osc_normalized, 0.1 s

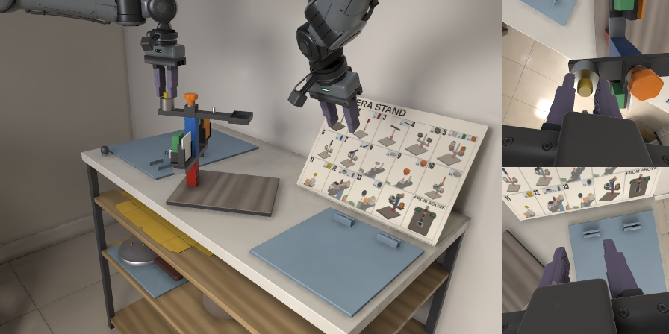R 350 -311 278, 53 0 -85, 0 -100 0, 43. L 197 136 276, 0 0 -100, 36 -93 0, 26. Base. Camera -359 -756 511, 65 65 -39, 72 -69 4

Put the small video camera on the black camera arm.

[0.000, 0.000, 0.000, 0.000, 0.000, 0.000, 0.09, 0.000, 0.000, 0.028, 0.000, 0.000, 0.000, 0.32, 0.000, 0.000, 0.000]
